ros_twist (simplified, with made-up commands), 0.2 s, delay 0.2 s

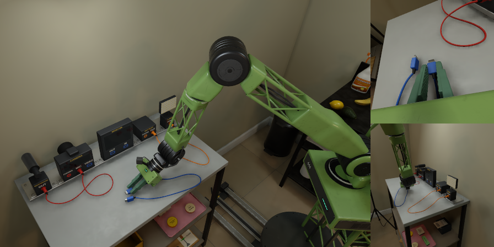R 973 93 7, 67 48 -57, 58 -82 0, 19. Base. Camera 798 797 1000, -3 -76 -65, -100 -2 7

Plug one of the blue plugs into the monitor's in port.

twist: {linear: {x: -0.005, y: -0.006, z: 0.069}, angular: {x: 0.02, y: 0.18, z: -0.05}}
gripper: {position: 0.000}
cmd_vel: {linear: {x: 0.000, y: 0.000}, angular: {z: 0.00}}
